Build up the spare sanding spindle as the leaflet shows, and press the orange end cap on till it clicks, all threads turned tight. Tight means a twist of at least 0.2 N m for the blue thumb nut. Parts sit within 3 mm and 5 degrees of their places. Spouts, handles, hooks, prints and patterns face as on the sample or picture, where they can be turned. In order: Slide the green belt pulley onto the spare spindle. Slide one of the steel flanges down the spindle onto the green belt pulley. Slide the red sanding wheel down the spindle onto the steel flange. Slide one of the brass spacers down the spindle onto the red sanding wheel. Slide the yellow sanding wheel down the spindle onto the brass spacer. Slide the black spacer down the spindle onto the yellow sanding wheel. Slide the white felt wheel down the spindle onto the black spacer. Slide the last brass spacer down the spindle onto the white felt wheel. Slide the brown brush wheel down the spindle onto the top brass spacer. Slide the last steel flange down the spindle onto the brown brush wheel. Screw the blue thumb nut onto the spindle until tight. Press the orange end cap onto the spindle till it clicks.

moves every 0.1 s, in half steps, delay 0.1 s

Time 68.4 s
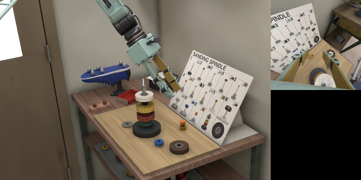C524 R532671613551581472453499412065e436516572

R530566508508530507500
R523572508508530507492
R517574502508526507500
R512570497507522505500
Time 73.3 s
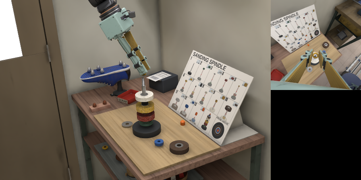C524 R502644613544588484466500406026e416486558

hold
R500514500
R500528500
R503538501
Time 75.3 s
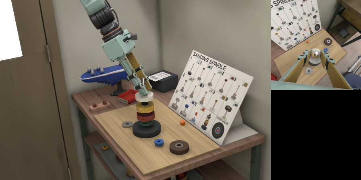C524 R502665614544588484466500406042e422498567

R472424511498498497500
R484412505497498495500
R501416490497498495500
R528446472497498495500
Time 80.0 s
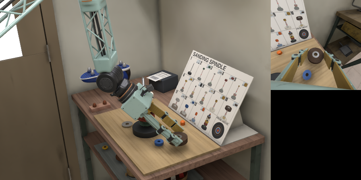C524 R529698575570570488482501402074e450524565

R475410537498494501500
R474410538500494500500
R472410539500494500500
R472410539500492500500
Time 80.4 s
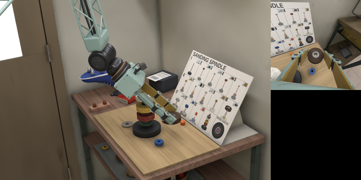C524 R524678582570570491488500401074e439507561

R473410541500492500500
R473412541500492500500
R469414543500492500500
R465420548500492500500
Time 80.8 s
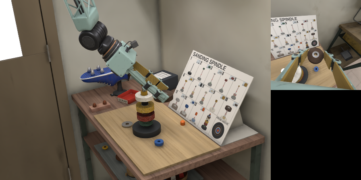C524 R518658591571571496494500400074e426492556

R458430556500492500500
R454444564500494500500
R450470566499494498500
R449494564499494498500
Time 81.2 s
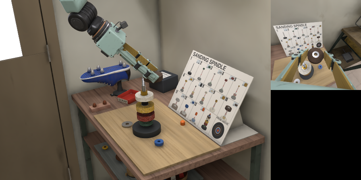C524 R509643603571571500499500400074e414482554

R462510547
R479514528
R493508511503498501500
hold
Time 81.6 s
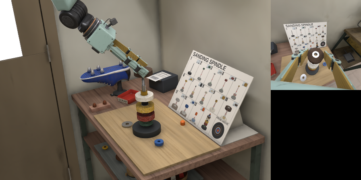C524 R500644613572570500501499400074e408484560

hold
R500500500
R500502500
R498512501
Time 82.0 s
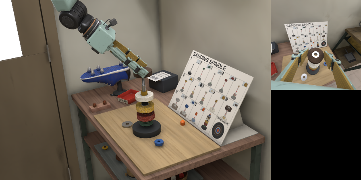C524 R500644613571570502502500400074e408484560

R499524503
R501532502
R500536500
R500536500
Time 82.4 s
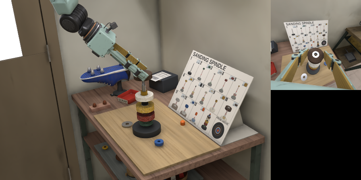C524 R500648614571570501502500400074e409486562

R500538500
R500540500
R500538500
R498532501
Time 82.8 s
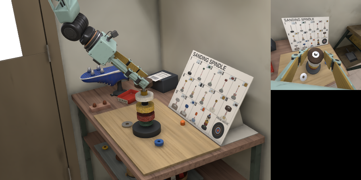C524 R500657614571570502502500400074e412492567

R500524500500500500516
hold
hold
R499500498
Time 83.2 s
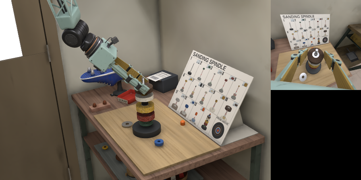C524 R500662614572570502502500400083e414496570

hold
hold
hold
R489490502
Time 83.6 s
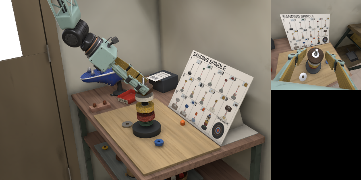C524 R500662614571570502502500400090e414496570

R479480500
R471476498
R469484499
R463506500
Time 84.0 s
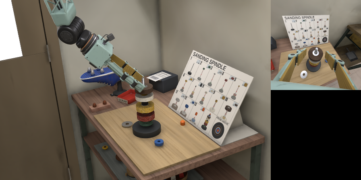C524 R496658613571570502502500400090e410493568

R455530503498504501500
R452558509498506501500
R450574517500508500495
R457578525500510500500
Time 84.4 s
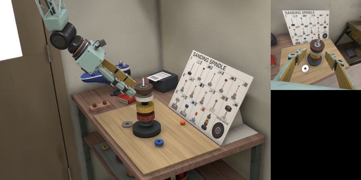C524 R486666615571570500499500400090e406496574

R460578535500510500486
R464578542500508500500
R468576544501508502495
R476570542501506502500
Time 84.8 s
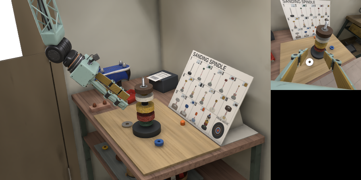C524 R477684622571570494492500400072e402511589

R483562535501504502500
R491548524
R498532513501500502500
R502514503
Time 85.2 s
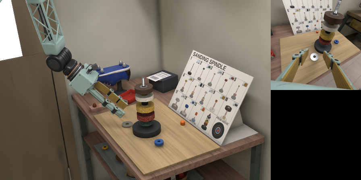C524 R474696629571570491488499401070e400525598

hold
R500500500
hold
R500500500
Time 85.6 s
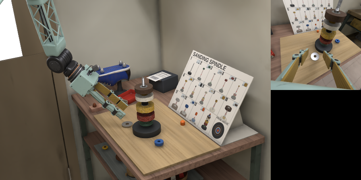C524 R474697629570570492489500401070e401526599

hold
hold
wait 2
R506514499
R511532498500500500495
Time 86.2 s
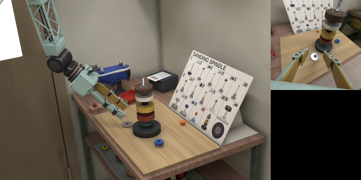C524 R474697629570571492489500401070e401526599

R515546498
R515546498500500500492
R512542497
R511532498
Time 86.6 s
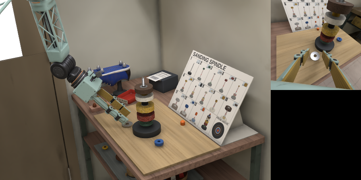C524 R477706629570571491488499401062e404534602

R504518500
hold
hold
R499498498500498500483
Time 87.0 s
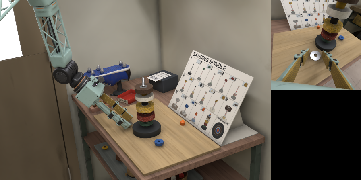C524 R479710629570571491488500401062e406538603

hold
hold
hold
hold
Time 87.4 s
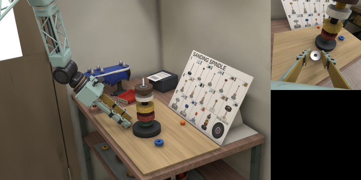C524 R479710629570571492489500401048e406538603

hold
R500500500500502500496
hold
hold
hold
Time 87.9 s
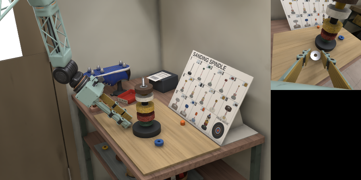C524 R479710629570571491488500401048e406538603

hold
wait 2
R501500502
hold
hold
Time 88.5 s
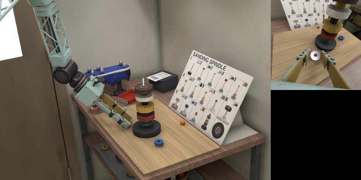C524 R479710629570571491488500401048e406538603

hold
R500486500
R500466500500498500500
R499438498
R500416496500496500500
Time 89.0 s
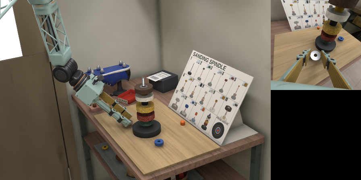C524 R479707629571570492489500401048e405535602

R500404493500496500500
R499398491500496500500
R500398488498494501500
R504398486497494499500
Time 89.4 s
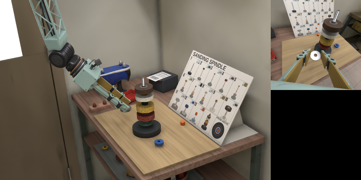C524 R478687628571571496493501400048e403517592

R507398484499494498500
R509400483499494498500
R515400482499494498500
R525406479498494501500
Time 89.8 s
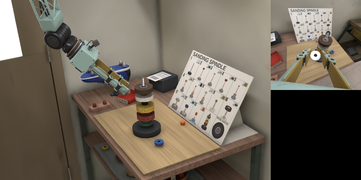C524 R479664624571571500499501400048e400498579

R541414474500494500500
R556424470499494498500
R567450468499494498500
R570476469499494498500
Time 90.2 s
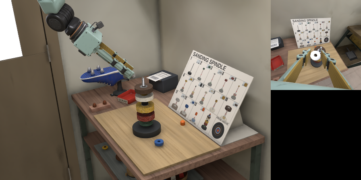C524 R488646619570571503505500400048e401483564

R554498478
R533508486501498497500
R513508495
hold
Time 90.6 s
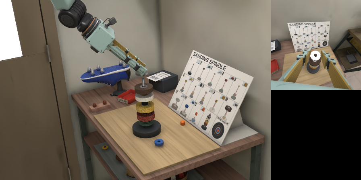C524 R500643614570571505508500400048e408482558

hold
hold
R500512500
R500522500
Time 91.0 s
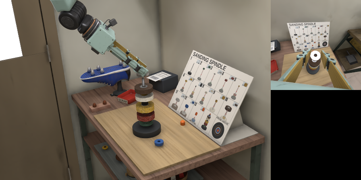C524 R500644613571571505508500400048e408482558

R501530502
R500532500
R500534500
R500534500
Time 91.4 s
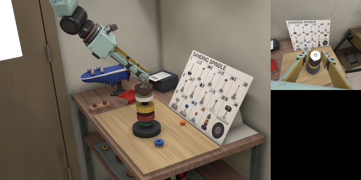C524 R500650613571571505508500400048e410486562

R500528500
R500524500500500500516
R499514498
hold
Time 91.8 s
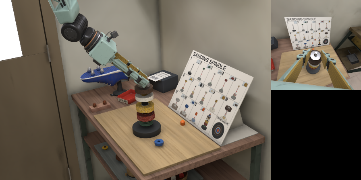C524 R500657613571570505508500400048e413491565

R500500500
hold
hold
hold
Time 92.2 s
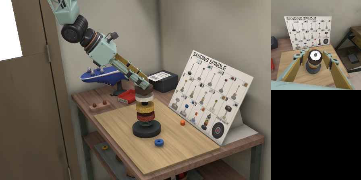C524 R500657613571571505508500400064e413491566

hold
R490490499
R477478497
R463464491499502503500
R456462479500504507500
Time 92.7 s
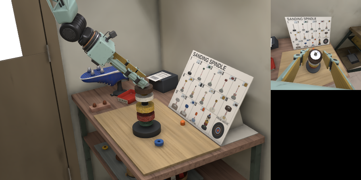C524 R498655613571570506508500400064e411489564

R459472452499506514500
R468490428499510522500
R489516416498512529500
R509538419500514532500
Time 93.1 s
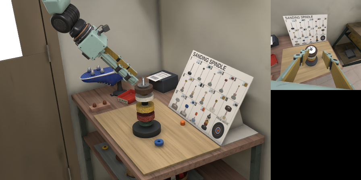C524 R489649604564576503503501400064e406479556

R526554432500514532500
R534560446499514531500
R535556461500512528500
R535550473501510525500
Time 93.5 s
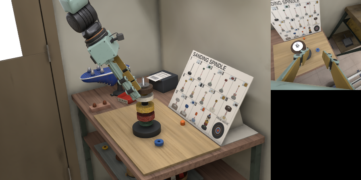C524 R493659589546589497494500400064e418480548

R534548478501510522497
R534550487503510521500
R533552490503510521500
R534552492505510520500
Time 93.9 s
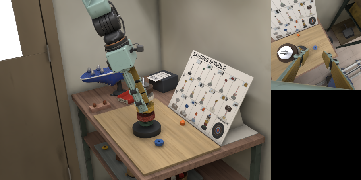C524 R501670584530595495486499401061e432488546

R536560495506510522500
R537566497507510524500
R533572502508510523500
R529572502508508518497
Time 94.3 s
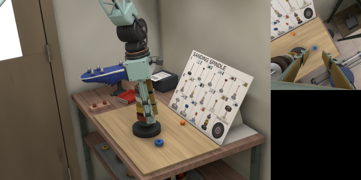C524 R509683583513599496478499402061e448501545

R520562502506506515500
R508544502505504509500
R502522499504502502500
hold
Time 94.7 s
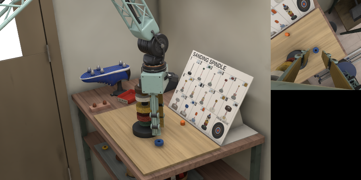C524 R513696584500600499473499404058e459514545

hold
hold
R498500501
hold
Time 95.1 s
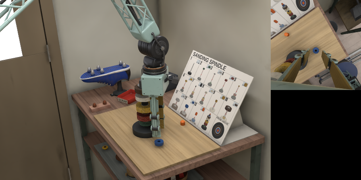C524 R513697584500600500473500404058e460514545

hold
hold
R500516500
R500534500500500500496
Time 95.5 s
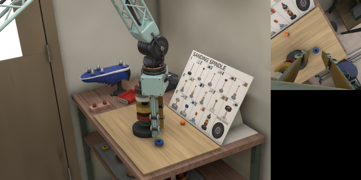C524 R513697584500600500473500404058e460514545

R500548500
R500550500500500500492
R500544500
R500536500
